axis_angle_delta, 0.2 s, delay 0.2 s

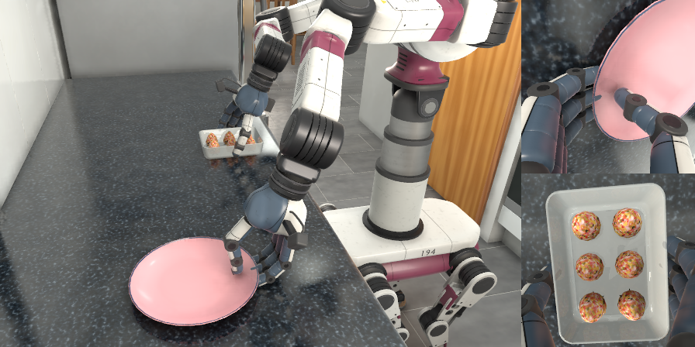R 572 76 947, 42 -1 -91, 0 -100 1, 106, tips 0 -61 146, 23 63 147, 0 62 147, -23 62 147. L 632 550 943, 39 0 -92, 92 0 39, 11, tips 0 15 145, 23 -13 147, 0 -13 147, -23 -13 147. Camera 742 1092 1417, -20 -85 -48, -97 23 1

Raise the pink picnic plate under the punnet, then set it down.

right position: 0.0 0.0 0.1; rotation: 0.59 -0.80 0.12 0.1; gripper: 8.6; thumb: 0.0 3.3 -0.1; index: 0.0 -2.0 0.2; middle: 0.0 -1.8 0.2; ring: 0.0 -1.8 0.2
left position: 0.2 0.0 0.0; gripper: 0.0; thumb: 0.0 -0.3 -0.1; index: 0.0 0.3 -0.1; middle: 0.0 0.3 -0.1; ring: 0.0 0.3 -0.1
